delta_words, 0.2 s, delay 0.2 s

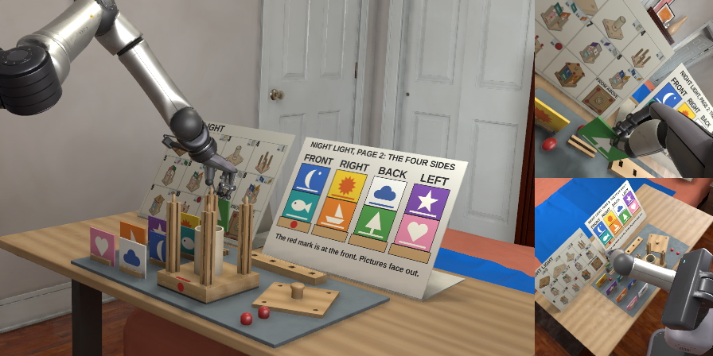R -95 389 1692, 0 100 1, 81 0 58, 0, tips 13 31 104, 20 43 106, 5 44 105, -8 35 49. Base. Camera 526, 1 20 98, 100 -4 0

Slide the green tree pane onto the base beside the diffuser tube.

R right 4 up 91 near 27 cw 37 close 1t500507498i499496499m500497499r500500500 B500500500
